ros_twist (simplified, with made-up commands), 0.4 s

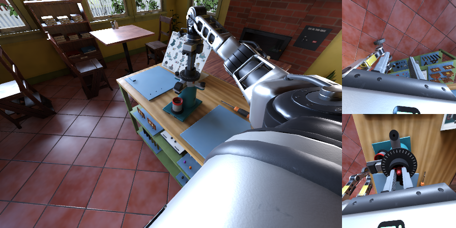R 492 -543 1038, -1 0 -100, 20 -98 0, 17. L 359 240 1003, 0 0 -100, 87 -50 -1, 52. Base. Head -42 47. Camera 99 -53 1343, 51 -46 -73, -67 -74 0

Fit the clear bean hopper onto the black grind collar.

right_twist: {linear: {x: -0.118, y: -0.005, z: 0.084}, angular: {x: 0.00, y: 0.00, z: 0.00}}
right_gripper: {position: 0.018}
left_twist: {linear: {x: 0.000, y: 0.000, z: 0.000}, angular: {x: 0.00, y: 0.00, z: 0.00}}
left_gripper: {position: 0.052}
cmd_vel: {linear: {x: 0.000, y: 0.000}, angular: {z: 0.000}}
head: {pan: 0.00, tilt: 0.00}
